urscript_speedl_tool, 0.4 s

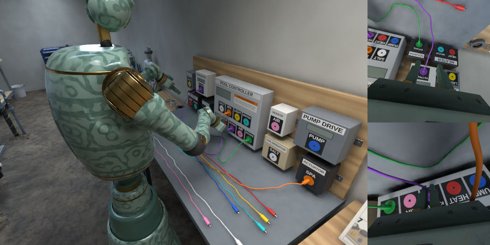R 210 586 946, 59 71 38, -46 -9 88, 7. L -66 412 1174, 61 72 33, -47 -1 88, 40. Base. Camera 655, -3 48 88, 100 6 0

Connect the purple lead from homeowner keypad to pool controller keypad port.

speedl(in_tool([-0.001, 0.000, -0.003, 0.01, 0.00, 0.00]), a=5) # right
rq_move(204) # right
speedl(in_tool([0.000, 0.000, 0.000, 0.00, 0.00, 0.00]), a=5) # left
rq_move(161) # left
set_base([-0.001, 0.000, 0.000])
